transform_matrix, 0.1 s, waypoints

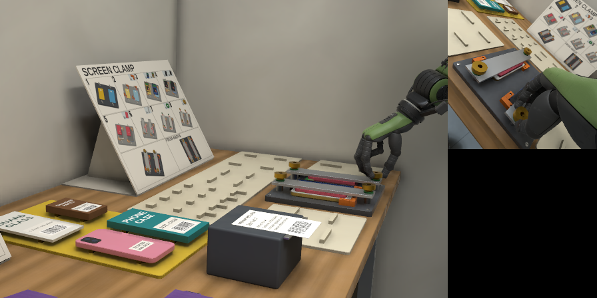R 175 -266 53, 2 2 -100, 100 -4 2, 17, tips 11 31 124, 25 62 125, 5 64 125, -10 43 56. Base. Camera 525 958 345, 0 -98 -20, -100 0 4
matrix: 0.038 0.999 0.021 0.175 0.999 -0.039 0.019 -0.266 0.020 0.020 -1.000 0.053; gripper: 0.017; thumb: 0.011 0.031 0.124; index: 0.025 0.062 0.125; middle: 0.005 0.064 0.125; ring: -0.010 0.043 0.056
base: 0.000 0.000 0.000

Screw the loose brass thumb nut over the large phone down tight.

matrix: 0.159 0.987 0.036 0.176 0.980 -0.162 0.117 -0.267 0.122 0.017 -0.992 0.052; gripper: 0.002; thumb: 0.021 0.066 0.108; index: 0.021 0.045 0.118; middle: 0.005 0.045 0.116
